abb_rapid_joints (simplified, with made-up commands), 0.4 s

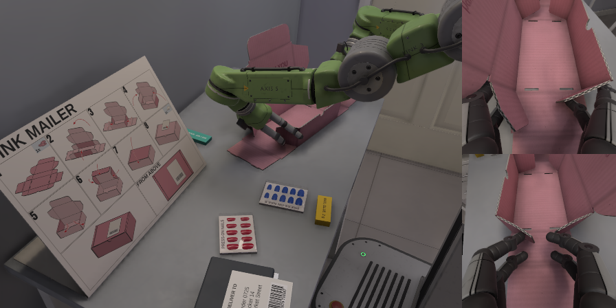R joints 26 -32 58 55 79 -116 20, 384 -166 39, 11 67 -73, 99 -16 0, 33, tips 18 -30 146, 18 19 143, -18 28 145, -18 -28 146. L joints 9 -7 47 38 76 -114 16, 448 96 28, -13 -64 -76, -98 18 1, 126, tips 17 96 135, 18 -62 146, -18 -46 148, -18 55 146. Torso joints 781. Base. Camera 33 893 612, 45 -66 -60, -83 -56 0
T_ROB_R: MoveAbsJ [26.0,-32.3,57.7,55.0,79.1,-115.7,19.7], v10, fine, tool0;
T_ROB_R: g_MoveTo 32.9;
T_ROB_R: Set_thumb [18.3,-29.8,145.8];
T_ROB_R: Set_index [18.4,19.2,142.8];
T_ROB_R: Set_middle [-18.4,27.6,145.4];
T_ROB_R: Set_ring [-18.4,-27.6,145.8];
T_ROB_L: MoveAbsJ [8.5,-7.2,47.4,37.8,76.0,-114.3,16.1], v10, fine, tool0;
T_ROB_L: g_MoveTo 126.1;
T_ROB_L: Set_thumb [16.5,96.3,134.5];
T_ROB_L: Set_index [18.4,-62.4,146.2];
T_ROB_L: Set_middle [-18.4,-46.2,148.2];
T_ROB_L: Set_ring [-18.4,54.7,145.9];
Set_torso [781.2];
Set_base [0.0,0.0,0.0];

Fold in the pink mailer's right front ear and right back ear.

T_ROB_R: MoveAbsJ [25.5,-31.3,56.9,54.3,79.6,-114.9,19.0], v20, fine, tool0;
T_ROB_R: g_MoveTo 45.4;
T_ROB_R: Set_thumb [18.3,-30.3,146.1];
T_ROB_R: Set_index [18.4,34.5,145.9];
T_ROB_R: Set_middle [-18.4,28.5,146.5];
T_ROB_R: Set_ring [-18.4,-28.5,146.9];
T_ROB_L: MoveAbsJ [8.4,-7.4,45.6,38.1,75.1,-112.2,13.6], v30, fine, tool0;
T_ROB_L: g_MoveTo 125.5;
T_ROB_L: Set_thumb [16.5,95.8,134.9];
T_ROB_L: Set_index [18.4,-53.4,147.8];
T_ROB_L: Set_middle [-17.4,-44.6,148.9];
T_ROB_L: Set_ring [-17.4,46.4,148.0];
Set_torso [780.0];
